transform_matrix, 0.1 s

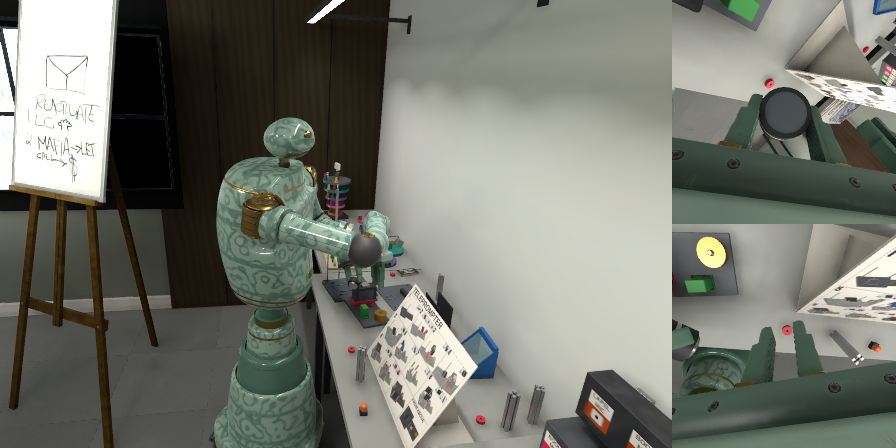R 391 -23 235, 11 -9 -99, 67 -73 14, 20. L 303 82 173, 33 -64 -69, 64 -39 66, 45. Base. Camera 441 -1322 919, -15 93 -35, 98 17 4
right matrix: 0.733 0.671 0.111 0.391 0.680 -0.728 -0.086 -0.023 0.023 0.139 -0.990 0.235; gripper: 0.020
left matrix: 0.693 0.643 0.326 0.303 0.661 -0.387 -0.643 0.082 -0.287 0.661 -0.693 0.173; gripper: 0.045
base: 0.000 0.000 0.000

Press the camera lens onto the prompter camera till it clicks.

right matrix: 0.616 0.770 0.169 0.387 0.787 -0.612 -0.077 -0.002 0.044 0.180 -0.983 0.229
left matrix: 0.584 0.740 0.334 0.302 0.717 -0.277 -0.640 0.106 -0.381 0.613 -0.692 0.171; gripper: 0.035
